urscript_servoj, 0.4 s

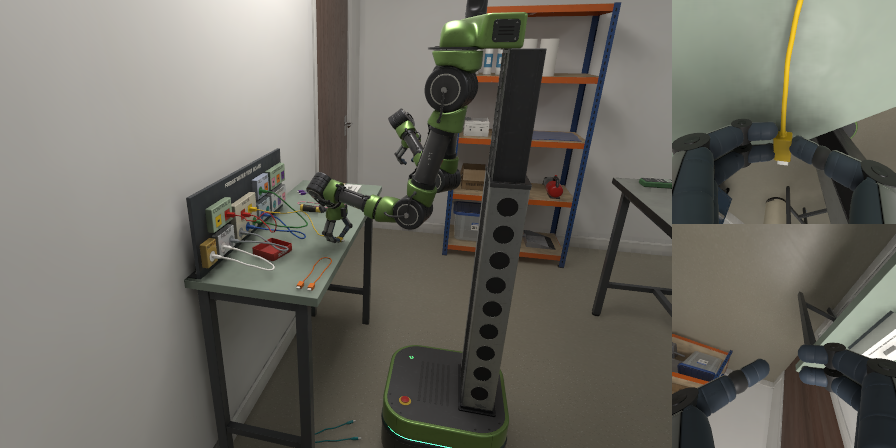R joints 43 -5 136 -53 -115 -100, 251 -518 1052, 9 -28 -95, 85 52 -7, 26, tips 0 -22 130, 12 21 131, -12 21 131. L joints -16 7 93 40 -113 88, 440 55 881, -8 5 -100, -53 -85 0, 10, tips 0 13 126, 12 -14 130, -12 -14 130. Torso joints 702. Base. Camera 77 1488 1544, 23 -90 -37, -97 -25 0
servoj([0.7561, -0.0956, 2.3731, -0.9306, -2.0063, -1.7372]) # right
rq_move(202) # right
set_thumb([0.000, -0.022, 0.130]) # right
set_index([0.012, 0.021, 0.131]) # right
set_middle([-0.012, 0.021, 0.131]) # right
servoj([-0.2754, 0.1302, 1.6284, 0.7019, -1.9691, 1.5293]) # left
rq_move(235) # left
set_thumb([0.000, 0.013, 0.126]) # left
set_index([0.012, -0.014, 0.130]) # left
set_middle([-0.012, -0.014, 0.130]) # left
set_torso([0.702])
set_base([0.000, 0.000, 0.0000])

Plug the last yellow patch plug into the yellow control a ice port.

servoj([0.7554, -0.0949, 2.3718, -0.9309, -2.0065, -1.7365]) # right
set_thumb([0.000, -0.022, 0.129]) # right
set_middle([-0.012, 0.022, 0.131]) # right
servoj([-0.2613, 0.1016, 1.8022, 0.7497, -2.0019, 1.6264]) # left
rq_move(255) # left
set_thumb([0.000, 0.006, 0.123]) # left
set_index([0.012, -0.007, 0.126]) # left
set_middle([-0.012, -0.007, 0.126]) # left
